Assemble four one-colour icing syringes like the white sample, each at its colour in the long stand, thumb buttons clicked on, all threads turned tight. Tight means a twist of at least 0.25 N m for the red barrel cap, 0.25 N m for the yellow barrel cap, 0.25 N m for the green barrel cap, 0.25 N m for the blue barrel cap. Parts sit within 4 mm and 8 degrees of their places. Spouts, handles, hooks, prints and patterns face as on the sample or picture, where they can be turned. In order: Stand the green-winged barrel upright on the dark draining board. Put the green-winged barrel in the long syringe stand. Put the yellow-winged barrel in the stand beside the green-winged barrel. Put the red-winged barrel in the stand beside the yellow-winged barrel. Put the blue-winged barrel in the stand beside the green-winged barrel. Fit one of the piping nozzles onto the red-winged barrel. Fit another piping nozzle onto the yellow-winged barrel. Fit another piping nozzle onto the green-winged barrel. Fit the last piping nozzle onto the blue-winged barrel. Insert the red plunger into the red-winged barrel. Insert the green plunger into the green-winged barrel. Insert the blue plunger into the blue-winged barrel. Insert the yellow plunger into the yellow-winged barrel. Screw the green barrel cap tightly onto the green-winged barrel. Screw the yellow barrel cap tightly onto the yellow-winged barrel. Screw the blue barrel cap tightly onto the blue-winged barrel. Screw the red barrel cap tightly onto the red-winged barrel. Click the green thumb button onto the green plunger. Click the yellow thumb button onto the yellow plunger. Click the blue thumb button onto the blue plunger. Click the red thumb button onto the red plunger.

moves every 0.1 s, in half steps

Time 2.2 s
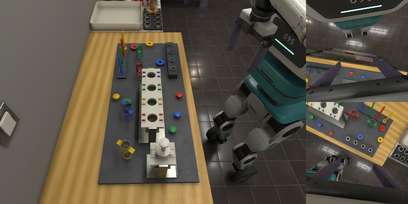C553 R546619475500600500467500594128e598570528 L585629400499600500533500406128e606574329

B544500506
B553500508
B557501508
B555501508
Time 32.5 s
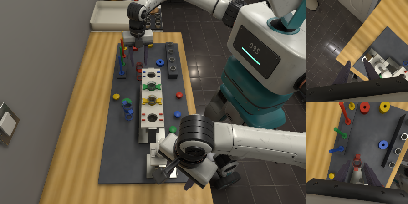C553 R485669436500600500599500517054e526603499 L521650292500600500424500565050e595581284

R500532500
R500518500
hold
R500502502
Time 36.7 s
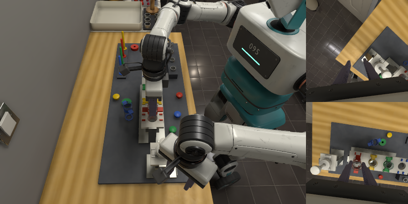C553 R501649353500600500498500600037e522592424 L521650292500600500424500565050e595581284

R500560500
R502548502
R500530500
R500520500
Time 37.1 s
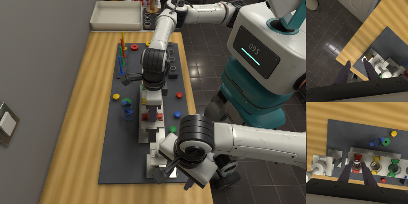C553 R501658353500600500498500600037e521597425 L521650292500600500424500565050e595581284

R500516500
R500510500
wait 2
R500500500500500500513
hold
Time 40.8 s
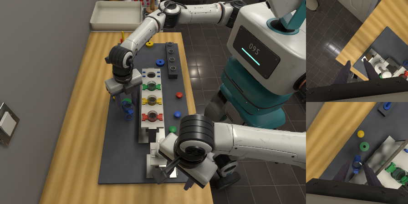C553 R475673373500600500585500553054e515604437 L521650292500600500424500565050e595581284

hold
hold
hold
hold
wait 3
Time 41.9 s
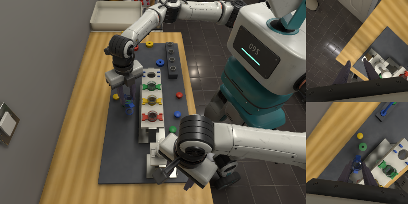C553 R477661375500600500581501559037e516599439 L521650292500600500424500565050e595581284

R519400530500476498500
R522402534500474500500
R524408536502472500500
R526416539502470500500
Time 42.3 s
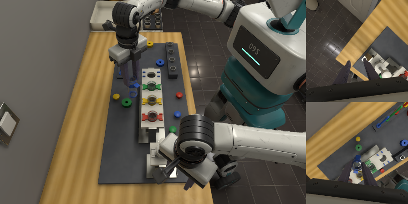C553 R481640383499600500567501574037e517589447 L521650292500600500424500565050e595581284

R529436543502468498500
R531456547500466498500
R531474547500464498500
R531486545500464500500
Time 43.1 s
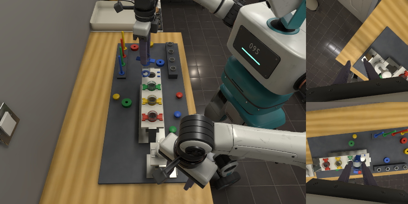C553 R495632403500600500519500598037e519583470 L521650292500600500424500565050e595581284

R531520545500464500500e508514553
R527528541500466500500e507520550
R519534528502478498500
R512532515502490498500
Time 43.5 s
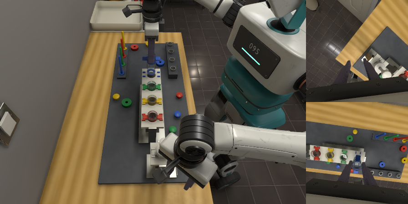C553 R500638411500600500498500600037e521587480 L521650292500600500424500565050e595581284

R505520506
R500508502
hold
hold
hold
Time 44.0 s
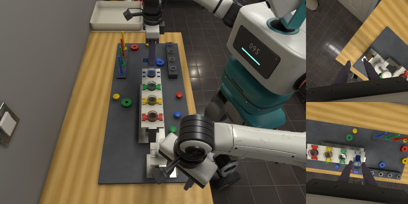C553 R500640411500600500498500600037e521588481 L521650292500600500424500565050e595581284

R498508498498500500500
R498520498
R500536500
R500548500
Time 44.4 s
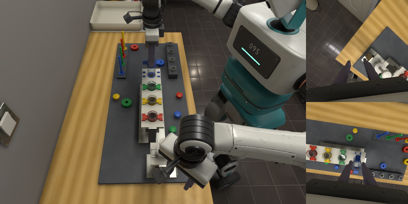C553 R500644411500600499498501600037e520590482 L521650292500600500424500565050e595581284

R500560500
R500562500
R500548500
R500530500
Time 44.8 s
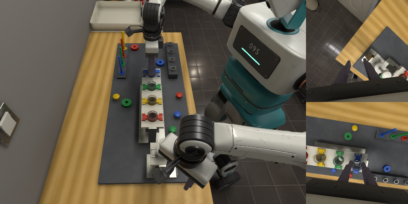C553 R500657411500600500498500600037e519596483 L521650292500600500424500565050e595581284

R500520500
R500516500
R500510500
hold
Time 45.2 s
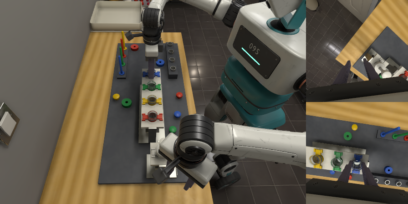C553 R500660411500600499498501600037e519597484 L521650292500600500424500565050e595581284

hold
hold
R500500500500500500513
hold
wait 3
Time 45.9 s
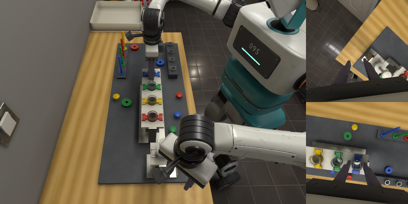C553 R500660411500600499498501600050e519597484 L521650292500600500424500565050e595581284

hold
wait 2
R500480500e504482500
R505462506500500500496e506476501
R521458524
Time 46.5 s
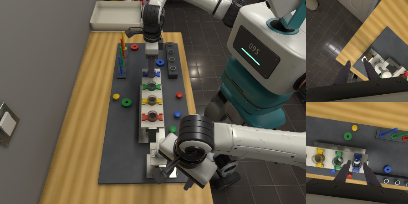C553 R500656411500600499498501600050e520595484 L521650292500600500424500565050e595581284

R541466548
R553486565
R560508570
R557532566
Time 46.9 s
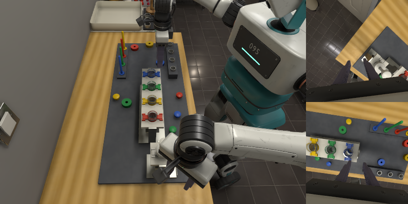C553 R511653424499600499498501600046e527596497 L521650292500600500424500565050e595581284

R555550561502500498500
R550562557
R548564555
R546564553
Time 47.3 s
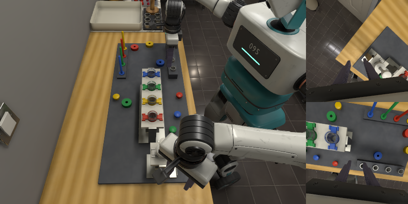C553 R522665437500600499498501600046e536603511 L521650292500600500424500565050e595581284

R544560550
R529550531
R514538515
R505522506
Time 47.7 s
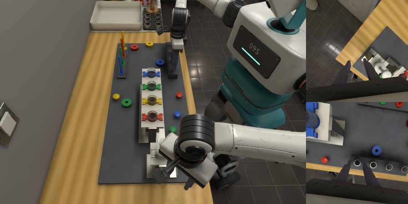C553 R529677444500600500498500600046e544608518 L521650292500600500424500565050e595581284

hold
hold
hold
hold
R500510500
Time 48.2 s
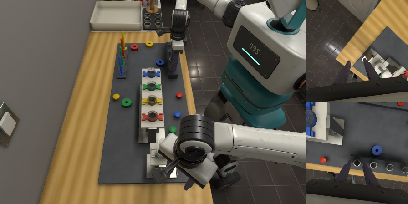C553 R529677444500600500498500600046e544609518 L521650292500600500424500565050e595581284

R500518500
R500520500
R500518500
R500510500
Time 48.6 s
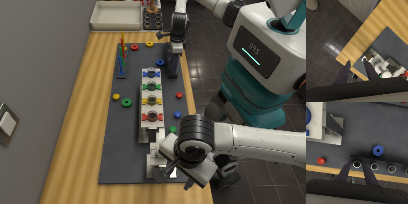C553 R529681444500600500498500600046e544610518 L521650292500600500424500565050e595581284

hold
hold
R500500500500500500478
hold
hold
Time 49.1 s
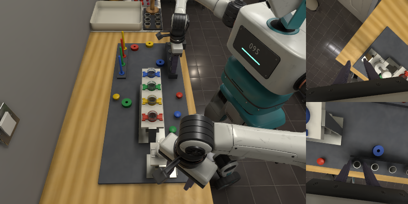C553 R529682444500600500498500600038e544610518 L521650292500600500424500565050e595581284

hold
hold
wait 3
R500480500
R500456496e500482500
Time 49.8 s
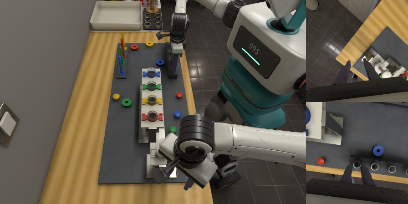C553 R529680444500600500498500600029e544610518 L521650292500600500424500565050e595581284

R494436479
R488426459
R481432436
R475444418
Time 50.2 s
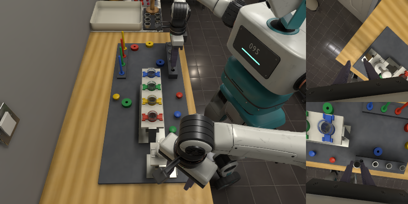C553 R526666436500600500498500600029e536602510 L521650292500600500424500565050e595581284

R472450410
R472450410e448456413
R474450410
R474450410
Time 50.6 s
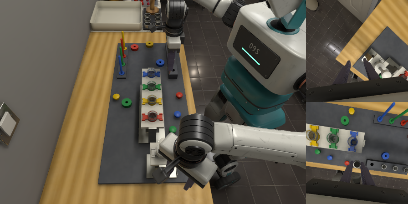C553 R520654416501600500498500600029e523593491 L521650292500600500424500565050e595581284

R472452410
R472456408
R472466406
R472476402e490478403
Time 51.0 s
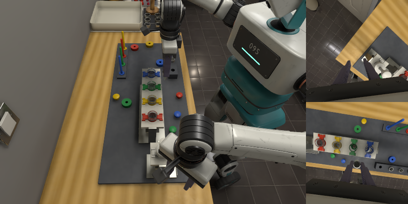C553 R514645396501600500498500600029e518587470 L521650292500600500424500565050e595581284

R469482401e496482402
R467484401e501488399
R467490401
R469494401
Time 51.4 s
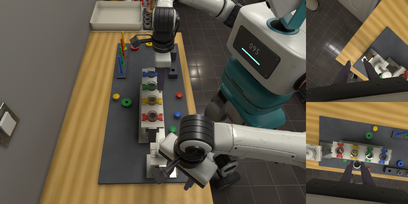C553 R508641374501600500498500600029e518585447 L521650292500600500424500565050e595581284

R469498401
R470502407
R477514432
R486522461
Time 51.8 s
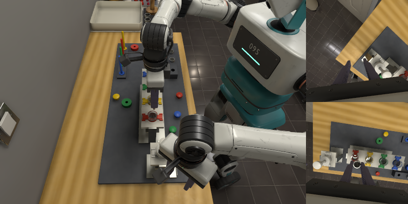C553 R503642355501600500498500600029e523587425 L521650292500600500424500565050e595581284

R490516485
hold
R498502500
hold
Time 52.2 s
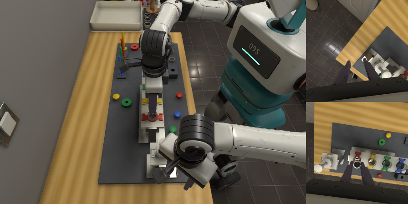C553 R501644353500600500498500600029e524588424 L521650292500600500424500565050e595581284

hold
hold
R500516502
R500532502
R500540500
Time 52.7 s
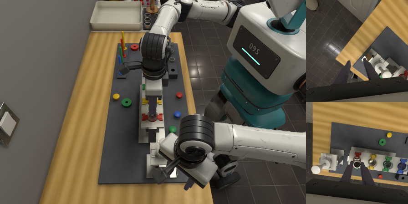C553 R501648353500600500498500600029e523590424 L521650292500600500424500565050e595581284

R500538500
R500532500
R500522500500500500513
R500512500
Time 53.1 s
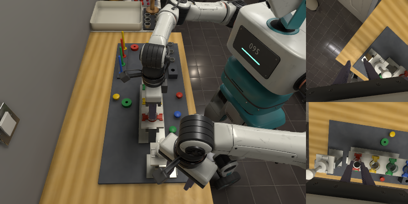C553 R501655353500600500498500600029e522593425 L521650292500600500424500565050e595581284

hold
hold
hold
hold
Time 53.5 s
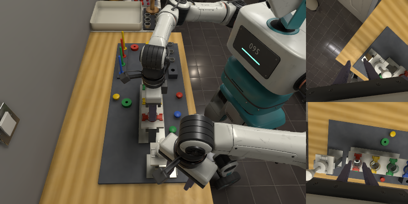C553 R501655353500600500498500600042e522593425 L521650292500600500424500565050e595581284

R500500500
hold
hold
R504488516500500500504
R508476535
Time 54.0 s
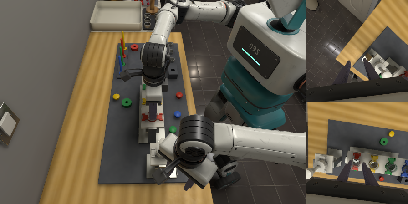C553 R502653355500600500498500600042e521593426 L521650292500600500424500565050e595581284

R515480567
R524492592
R525496606e482484611
R528498610
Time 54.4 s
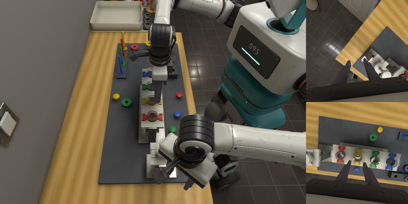C553 R507651375499600499498501600046e517589447 L521650292500600500424500565050e595581284

R528498610
R528500610
R528504608
R528510608
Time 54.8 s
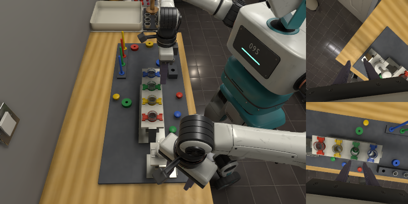C553 R513652399500600499498501600046e517590471 L521650292500600500424500565050e595581284

R526518608
R526524608e535518601
R525530606
R525534604
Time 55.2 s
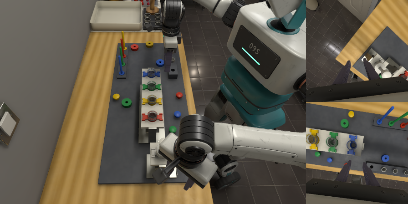C553 R518657422500600499498501600046e525595494 L521650292500600500424500565050e595581284

R525540602
R525544600
R525544600
R525542600
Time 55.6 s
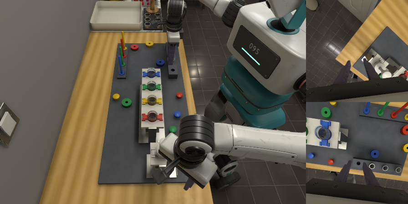C553 R524667444500600499498501600046e540604515 L521650292500600500424500565050e595581284

R525542598
R524542592
R517540567
R510536537
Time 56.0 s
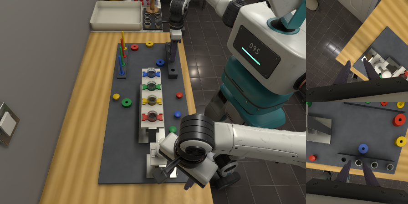C553 R528676461500600499498501600046e561612528 L521650292500600500424500565050e595581284

R504522516
hold
R498500500
hold
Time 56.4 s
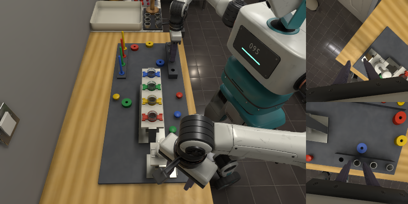C553 R528678462500600500498500600046e563613529 L521650292500600500424500565050e595581284

hold
hold
R500508500
R500518500
R500520500
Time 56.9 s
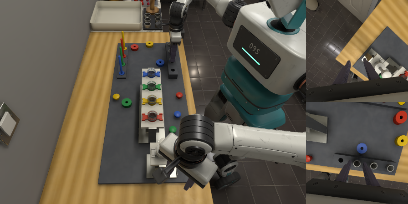C553 R528679462500600500498500600046e563613529 L521650292500600500424500565050e595581284

R500516500
R498510500
hold
hold
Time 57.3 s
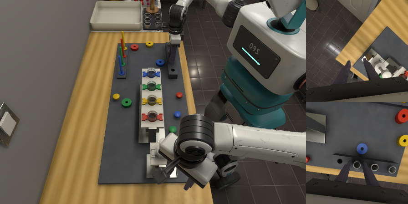C553 R528682462500600500498500600046e563613529 L521650292500600500424500565050e595581284

R502500500500500500478
hold
R500500500
hold
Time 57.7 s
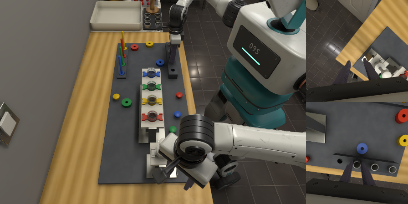C553 R528682462500600500498500600029e563613529 L521650292500600500424500565050e595581284

hold
hold
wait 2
R500480500
R500456496
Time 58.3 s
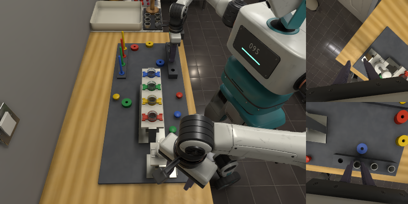C553 R528679462500600500498500600029e563613529 L521650292500600500424500565050e595581284

R494436481
R488426459
R479432436
R475444420e409456443
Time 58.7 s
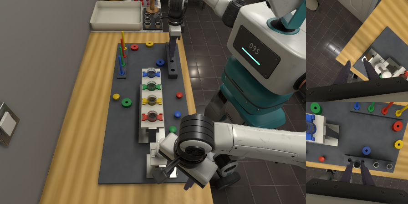C553 R525664451500600500498500600029e552609523 L521650292500600500424500565050e595581284

R475450412e413450435
R473450412e422452428
R473450412e432454425
R473450412
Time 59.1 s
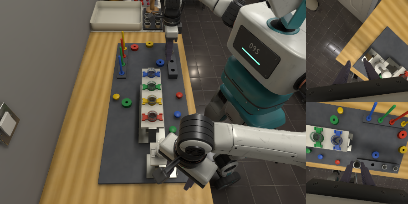C553 R519653432501600501498499600029e534598507 L521650292500600500424500565050e595581284

R472452410
R474456410
R472464408
R472472404e468470409
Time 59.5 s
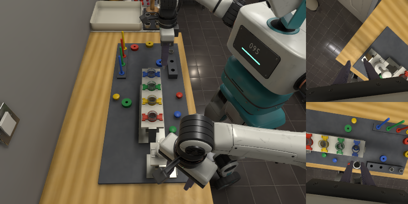C553 R513644412501600500498500600029e523590488 L521650292500600500424500565050e595581284

R470480403e474474404
R470484403e480480406
R470492403e486484405
R469496401
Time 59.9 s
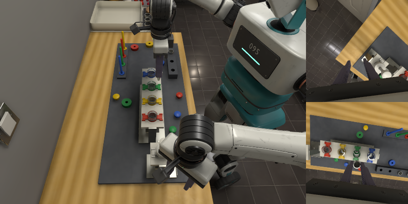C553 R507641390501600501498499600029e518585466 L521650292500600500424500565050e595581284

R470500403
R470504409
R477512434
R486520463
